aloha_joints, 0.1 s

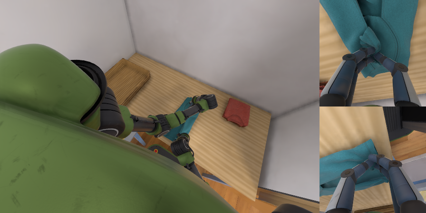R joints -61 -22 122 -35 -83 -101, 267 0 33, 1 16 -99, -96 28 4, 0, tips 0 -5 145, 12 -1 144, -12 6 148. L joints -31 22 75 -40 -99 -88, 558 17 43, 2 -1 -100, 40 92 0, 0, tips 0 11 145, 12 -3 146, -12 -2 147. Torso joints 658. Base. Camera 86 34 843, 38 25 -89, 55 -84 0
[-0.538, 0.378, 1.309, -0.701, -1.728, -1.532, 0.00, 0.000, 0.011, 0.145, 0.012, -0.003, 0.146, -0.012, -0.002, 0.147, -1.058, -0.390, 2.122, -0.614, -1.444, -1.756, 0.00, 0.000, -0.005, 0.145, 0.012, -0.001, 0.144, -0.012, 0.006, 0.148, 0.658, 0.000, 0.000, 0.000]

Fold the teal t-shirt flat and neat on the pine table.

[-0.526, 0.383, 1.279, -0.702, -1.735, -1.498, 0.00, 0.000, -0.013, 0.132, 0.012, 0.015, 0.137, -0.012, 0.017, 0.136, -1.071, -0.372, 2.098, -0.619, -1.455, -1.749, 0.00, 0.000, 0.018, 0.132, 0.012, -0.013, 0.138, -0.012, -0.016, 0.137, 0.658, 0.000, 0.000, 0.000]
